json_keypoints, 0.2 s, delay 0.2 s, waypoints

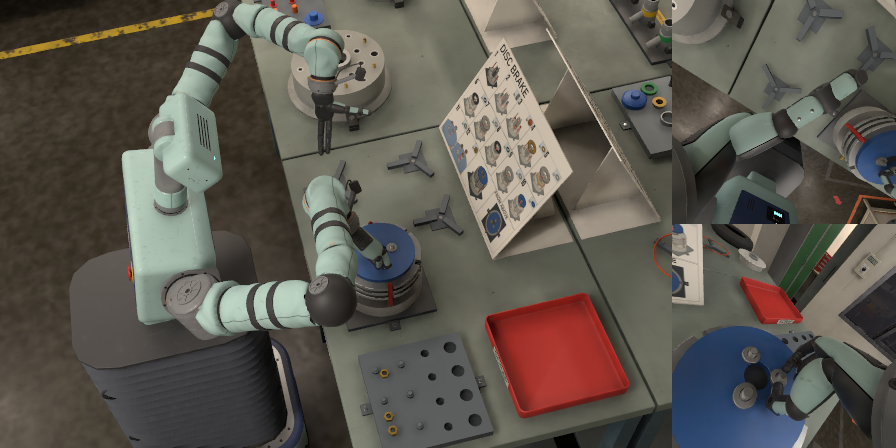R 455 -154 1012, 14 9 -99, 51 -86 -1, 8, tips 15 24 91, 15 53 91, 5 37 55. L 419 112 1112, -21 -89 -41, 9 -44 89, 71, tips 101 -4 42, 19 -89 104, 4 -85 108. Base. Camera 246 -1158 2545, 8 59 -80, 97 -23 -7
{"right": {"points": [438.6, -164.7, 1130.8, 447.9, -141.6, 1012.6, 462.3, -166.2, 1012.3], "thumb": [14.9, 23.7, 90.6], "index": [15.0, 53.1, 91.3], "middle": [5.0, 36.6, 54.8]}, "left": {"points": [443.8, 218.5, 1161.8, 422.9, 92.1, 1152.9, 414.9, 132.1, 1071.3], "thumb": [100.8, -3.6, 42.3], "index": [19.2, -89.4, 104.0], "middle": [3.9, -85.4, 107.8]}, "base": [0.0, 0.0, 0.000]}

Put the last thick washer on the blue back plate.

{"right": {"points": [439.9, -166.1, 1135.0, 447.2, -141.1, 1016.8, 464.5, -168.8, 1016.5], "thumb": [14.8, 20.4, 90.6], "index": [15.0, 56.1, 91.2], "middle": [5.0, 36.6, 54.7]}, "left": {"points": [443.9, 217.8, 1161.9, 423.0, 91.4, 1153.0, 414.9, 131.5, 1071.2], "thumb": [101.0, -3.7, 42.1], "index": [19.1, -89.9, 104.0], "middle": [3.8, -86.2, 107.1]}, "base": [-0.6, -0.3, 0.000]}
